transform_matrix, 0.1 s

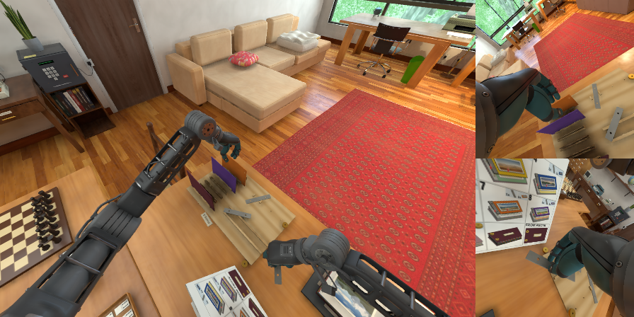R 407 -44 148, 5 -4 -100, -19 98 -5, 6, tips 15 35 124, 24 54 125, 6 59 125, -10 41 59. L 670 230 282, -6 1 -100, -90 44 6, 20, tips 15 -29 124, 24 -64 125, 7 -64 125, -10 -41 65. Base. Camera 233 28 817, 62 24 -75, 36 -93 0
right matrix: -0.980 -0.189 0.055 0.407 -0.192 0.981 -0.040 -0.044 -0.046 -0.050 -0.998 0.148; gripper: 0.006; thumb: 0.015 0.035 0.124; index: 0.024 0.054 0.125; middle: 0.006 0.059 0.125; ring: -0.010 0.041 0.059
left matrix: -0.441 -0.896 -0.059 0.670 -0.897 0.441 0.008 0.230 0.019 0.057 -0.998 0.282; gripper: 0.020; thumb: 0.015 -0.029 0.124; index: 0.024 -0.064 0.125; middle: 0.007 -0.064 0.125; ring: -0.010 -0.041 0.065
base: 0.000 0.000 0.000

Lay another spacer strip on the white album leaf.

right matrix: -0.995 -0.094 0.040 0.402 -0.095 0.995 -0.040 -0.098 -0.036 -0.044 -0.998 0.159; gripper: 0.000; thumb: 0.016 0.040 0.123; index: 0.023 0.052 0.125; middle: 0.006 0.057 0.124
left matrix: -0.441 -0.896 -0.060 0.670 -0.897 0.441 0.009 0.231 0.018 0.058 -0.998 0.282
